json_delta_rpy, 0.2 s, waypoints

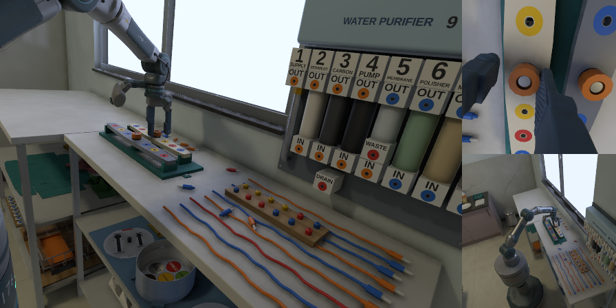R 529 463 908, 0 0 -100, -100 -9 0, 45. Base. Camera 292 -493 1197, 50 80 -33, 87 -48 15

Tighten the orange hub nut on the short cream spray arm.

{"arm": {"position": {"x": -0.1, "y": 0.5, "z": 0.3}, "rotation": {"roll": 0.0, "pitch": 0.0, "yaw": -0.3}}}
